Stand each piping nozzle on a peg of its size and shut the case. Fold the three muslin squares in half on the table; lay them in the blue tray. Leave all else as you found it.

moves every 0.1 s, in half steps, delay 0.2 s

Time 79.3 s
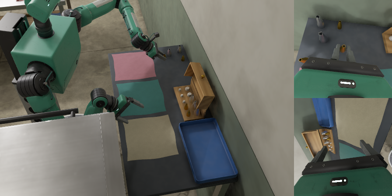C548 R485778476572569513436572474110e402822451 L528797595574567507510500400021e457744676

L520500405499504498500e569512413
L521500407e564508410
L521498407e557512410
L521498407500502500500e552514406
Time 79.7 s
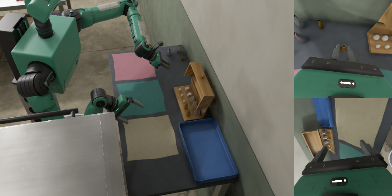C548 R485778476572569513436572474110e402822451 L534796572574567506508500400021e471746659

L521498407e547512403
L521498407500502500500e540512403
L521498407e535510405
L519498408499504498500e530508402
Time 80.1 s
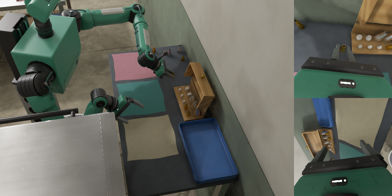C548 R485778476572569513436572474110e402822451 L539796551574567505507500400021e481748640

L519498408e524508404
L520498412
L518498419500502500500
L515500430
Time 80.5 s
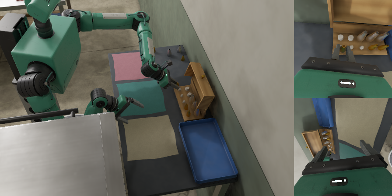C548 R485778476572569513436572474110e402822451 L543796533574567504505500400021e486748621

L515502443499502498500
L517512463e501510449
L518518484e499512465
L513516496e498512480
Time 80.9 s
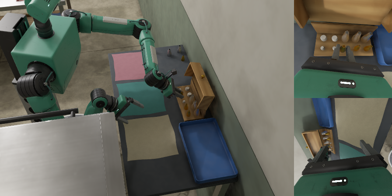C548 R484778476572569513436572474110e402822451 L547796518574567503504500400021e487750608

L507512502
hold
L499502503
hold
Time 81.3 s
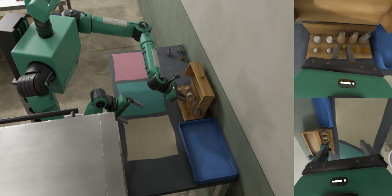C548 R484778476572568513436572474110e402822451 L551800517575567503504500400021e487750606

hold
hold
hold
L497502503
L497502505
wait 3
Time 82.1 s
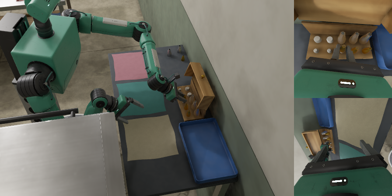C548 R484778476572569513436572474110e402822451 L551800518575567503504500400021e487751607

L496502501
L494506502
L494508502
L496510501
L496510501
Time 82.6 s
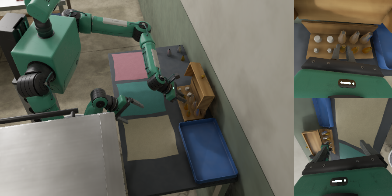C548 R484778476572568513436572474110e402822451 L550801518575567503504500400021e487751607

L496510501
L497510503
L497510503
L499508503
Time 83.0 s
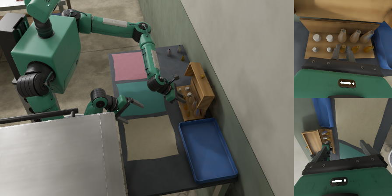C548 R484778476572568513436572474110e402822451 L550803518575566503504500400021e487752607

hold
L496504501500500500505
L496502501
hold
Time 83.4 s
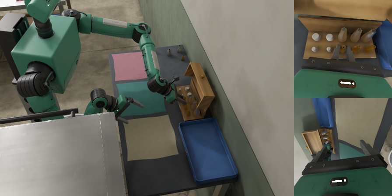C548 R484778476572568513436572474110e402822451 L550804518575566503504500400021e486753607

hold
hold
hold
L496502501501500502510
L496502501501500502508
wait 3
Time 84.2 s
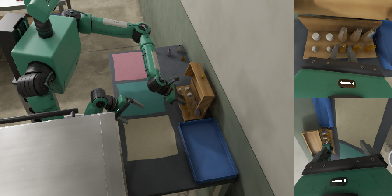C548 R484778476572569513436572474110e402822451 L550804518574567503504500400029e486753607

hold
L494492502
L490484501
L484472501
L475460502499500498503e503484497
L467452515
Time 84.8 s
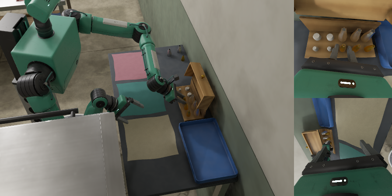C548 R485778476572568513436572474110e402822451 L549802518574567503504500400029e487752607

L462452533500500500504
L470468564
L476488590501498502505e491494576
L480498601
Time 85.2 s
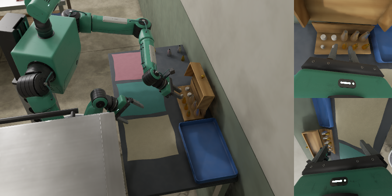C548 R484778476572568513436572474110e402822451 L542791523575566503504500400035e487747616

L480500601500498500504
L480502601500496500500e474506584
L479500599501496502504e472496583
L479500599e467498580
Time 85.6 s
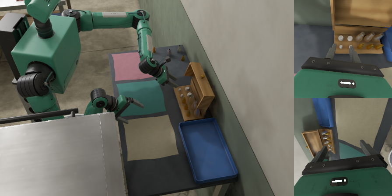C548 R485778476572568513436572474110e402822451 L538790547575566504506500400044e482746637

L479502599e460500584
L482502600500498500500e456498579
L486504599500496500500e453498576
L488506599e449500571
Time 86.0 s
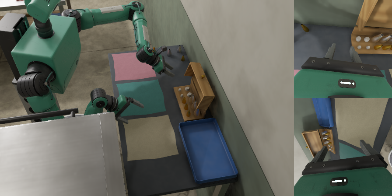C548 R485778476572568513436572474110e402822451 L534790569574567505507500400048e472744658

L489510598501498502503e446500568
L490510600e444494562
L490510600500498500500
L489508598
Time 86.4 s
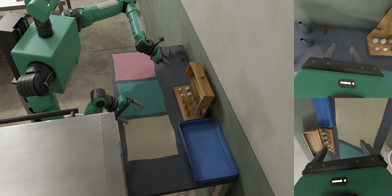C548 R485778476572569513436572474110e402822451 L532792588574567506508500400051e458742675

L489510598500496500500
L493512595
L496520585500498500500
L504534560e484498509
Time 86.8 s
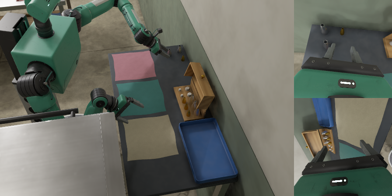C548 R484778476572568513436572474110e402822451 L531793610574567508510500401051e441741689

L514548531e512508492
L518548511
L513542502
L506528500
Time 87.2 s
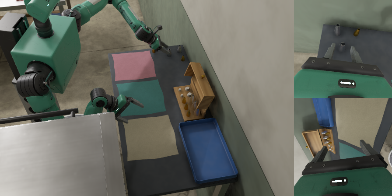C548 R485778476572569513436572474110e402822451 L533802621574567508511500401051e437742691

L502516499
L499506498
hold
hold
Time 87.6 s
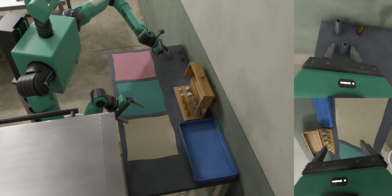C548 R485778476572569513436572474110e402822451 L535807622574567508511500401051e439743690

L497500499
hold
hold
L499500496
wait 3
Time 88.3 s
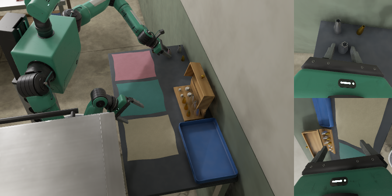C548 R485778476572569513436572474110e402822451 L535807621574567508511500401051e439743690

L497500499500500500496
L499500498
L499498498500500500496
hold
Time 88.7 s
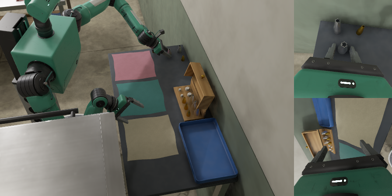C548 R485778476572569513436572474110e402822451 L536807621574567508511500401043e439744690

L497500499500500500496
hold
L497500499502500499496
hold
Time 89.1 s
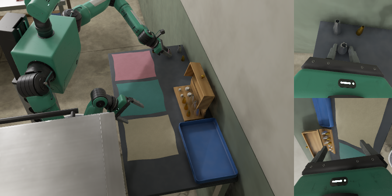C548 R485778476572569513436572474110e402822451 L536807621574567508511500401035e439743690

L497500499500500500496
hold
L497500499500500500496
hold
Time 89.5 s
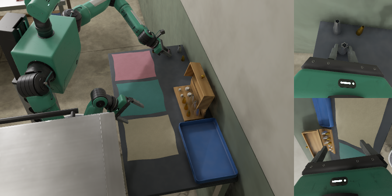C548 R485778476572569513436572474110e402822451 L536807621574567508511500401031e439743690

L497500499500500500496
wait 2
L496494499
L496484499
L495468497
L496458493
L495456472
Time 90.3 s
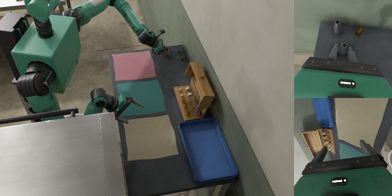C548 R485778476572569513436572474110e402822451 L536804621574567508511500401031e439742690

L497462444
L498478421e574504449
L499492406
L500496401501500497500
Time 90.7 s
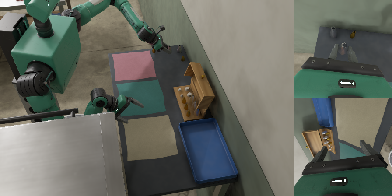C548 R484778476572569513436572474110e402822451 L535796611573567508511500401031e445742686

L500498401
L498498402e579516418
L500498401e576510415
L500498401e570514410
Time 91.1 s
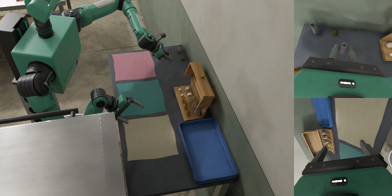C548 R485778476572569513436572474110e402822451 L536795592574567508511500401031e461745672

L500498401e564516406
L504498402e558514406
L509498403e553512403
L516498405e547514399
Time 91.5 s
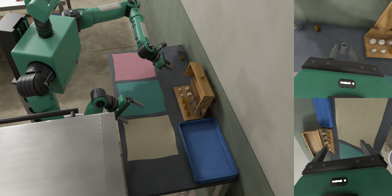C548 R485778476572569513436572474110e402822451 L537795568574567508511500401031e474746654

L520498405e541514399
L521500407499498498500e536510396
L523498409
L532500416
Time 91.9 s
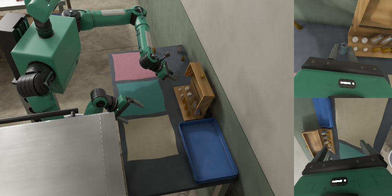C548 R485778476572569513436572474110e402822451 L541795547574567509512500401031e483748634

L541502430
L550506459
L555508482e506506452
L546514498e504506465
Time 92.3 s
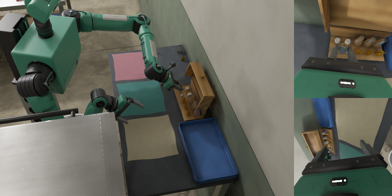C548 R485778476572569513436572474110e402822451 L549795532574567509512500401031e486749617

L532518502
L519520507
L510514505
hold
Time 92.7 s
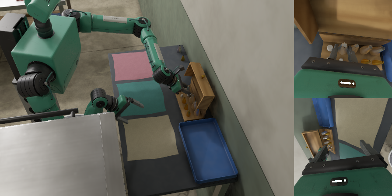C548 R484778476572569513436572474110e402822451 L558798530574567509512500401031e487750614

hold
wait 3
L497502503
hold
hold
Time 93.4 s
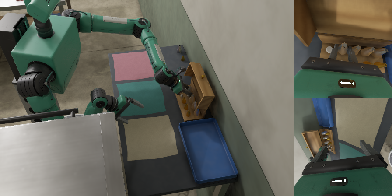C548 R485778476572569513436572474110e402822451 L559800531574567509512500401031e486750615

hold
L498502501
L501504502
L501508502
L498510501
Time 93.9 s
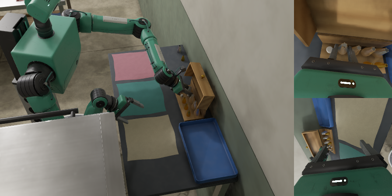C548 R484778476572569513436572474110e402822451 L560800531574567509512500401031e486750615

L498512501
L498510501
L496510501
L496508501
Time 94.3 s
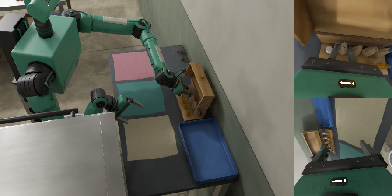C548 R484778476572569513436572474110e402822451 L560802531574567509512500401031e486752614

L496506501
L498506501
hold
hold
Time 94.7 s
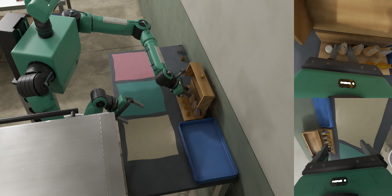C548 R484778476572568513436572474110e402822451 L560804531574567509512500401031e486753614

hold
L496500501500498500510
L496500501500498500504
L496500501500500500500
hold
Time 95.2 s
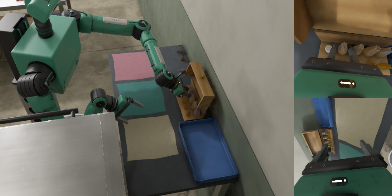C548 R485778476572569513436572474110e402822451 L560804531574567510513500401035e486753614

hold
hold
L494494500
L489486499
L480474498
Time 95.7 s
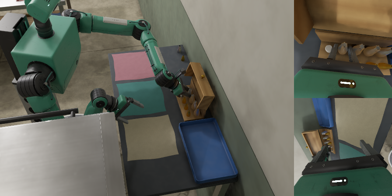C548 R485778476572569513436572474110e402822451 L559803531574567509513500401035e486753614

L470464499e504486492
L456454501e504480499
L446452509500500500504e501484510
L433464528e497490530
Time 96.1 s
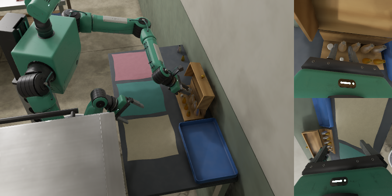C548 R485778476572568513436572474110e402822451 L553796531574567509513500401035e487748616

L423484548
L429496567
L439502578501498502500
L452504587e476502577
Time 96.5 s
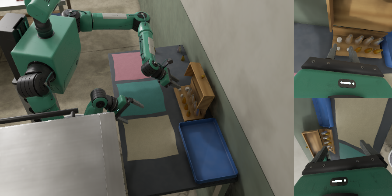C548 R484778476572568513436572474110e402822451 L537790543574566509512500401039e485747628

L460506593501500502500e470500583
L464508596e464500585
L465510595
L465506593
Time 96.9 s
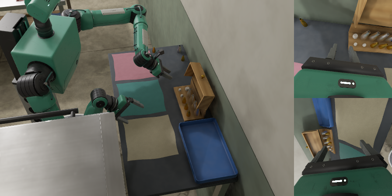C548 R484778476572568513436572474110e402822451 L530791560574567509512500401039e477746648

L465506593
L465506593500500500500e443492579
L465506593
L464504591
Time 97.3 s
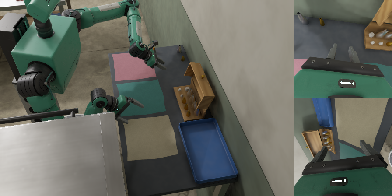C548 R485778476572568513436572474110e402822451 L522792583574567509512500401039e465745668

L464506591
L465506593
L465506593
L464506591501502502500
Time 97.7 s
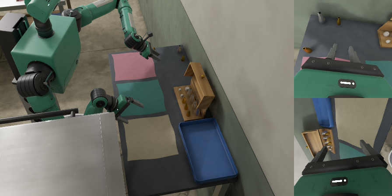C548 R485778476572569513436572474110e402822451 L515793601574567509512500401039e446743685

L466506591
L467510588500500500500
L473518580
L491534556
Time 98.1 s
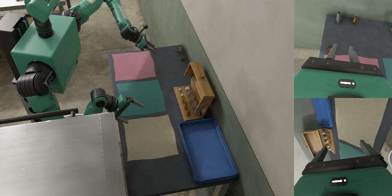C548 R484778476572568513436572474110e402822451 L508794621574567508511500401039e422738698

L507548529500500500500
L516550510
L513540502
L506526500
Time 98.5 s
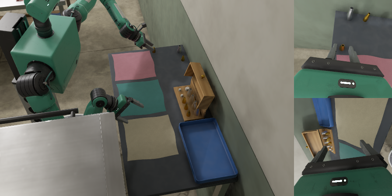C548 R485778476572569513436572474110e402822451 L510804630574567508511500401039e417738700

L502516499
hold
hold
hold
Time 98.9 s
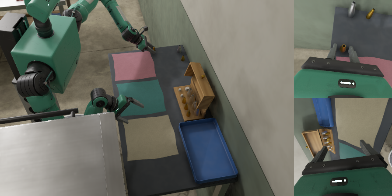C548 R485778476572569513436572474110e402822451 L511807630574567508511500401039e419739699

hold
hold
L497500499
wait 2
L497500499500500500496
hold
L497500499500500500496
hold
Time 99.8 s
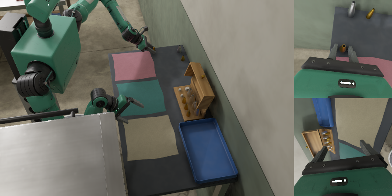C548 R485778476572569513436572474110e402822451 L511807630574567508511500401031e419739699

L497502499500500500496
hold
L497500499500500500496
hold
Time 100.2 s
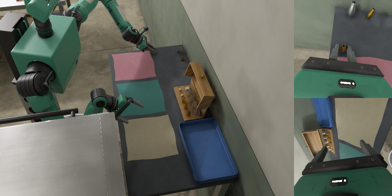C548 R485778476572569513436572474110e402822451 L511807630574567508511500401027e419739699

L497500499502500499496
hold
L496502499500500500496
hold
